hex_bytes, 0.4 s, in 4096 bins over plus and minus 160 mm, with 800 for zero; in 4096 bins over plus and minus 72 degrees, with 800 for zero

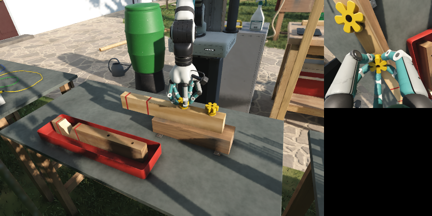R 59 412 656, 1 100 0, -95 1 30, 40, tips 0 -25 145, 26 -9 146, 17 24 146, -17 24 146, -27 -9 146. Base. Camera 584, -3 56 83, 100 6 0

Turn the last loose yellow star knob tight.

8008008007FC800D04BFE8007A781F8B478A85A87B8A38507848B785D74879E850800800800
